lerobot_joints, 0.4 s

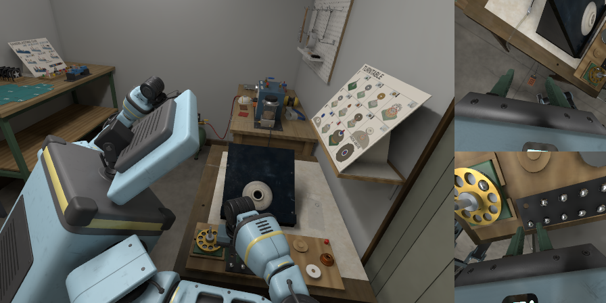R joints 135 58 -93 132 97 -90 30, 399 -228 61, -1 0 -100, 71 -71 0, 26. L joints 122 51 -38 115 93 -115 35, 484 272 280, 38 -19 -91, -42 -91 1, 65. Torso joints 261. Base. Camera 26 -569 756, 58 64 -51, 77 -63 8
{"right_j1.pos": 134.5, "right_j2.pos": 57.5, "right_j3.pos": -93.0, "right_j4.pos": 132.4, "right_j5.pos": 96.6, "right_j6.pos": -90.1, "right_j7.pos": 29.9, "right_grip.pos": 24, "left_j1.pos": 121.7, "left_j2.pos": 51.5, "left_j3.pos": -37.8, "left_j4.pos": 114.7, "left_j5.pos": 93.1, "left_j6.pos": -115.1, "left_j7.pos": 34.9, "left_grip.pos": 59, "t1.pos": 261.0, "forward.pos": 0.0, "left.pos": 0.0, "turn_left.pos": 0.0}

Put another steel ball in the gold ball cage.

{"right_j1.pos": 134.2, "right_j2.pos": 57.7, "right_j3.pos": -93.1, "right_j4.pos": 132.6, "right_j5.pos": 96.2, "right_j6.pos": -89.9, "right_j7.pos": 29.9, "right_grip.pos": 23, "left_j1.pos": 121.7, "left_j2.pos": 51.5, "left_j3.pos": -37.8, "left_j4.pos": 114.7, "left_j5.pos": 93.1, "left_j6.pos": -115.1, "left_j7.pos": 34.9, "left_grip.pos": 59, "t1.pos": 261.0, "forward.pos": -0.1, "left.pos": 0.0, "turn_left.pos": 0.0}
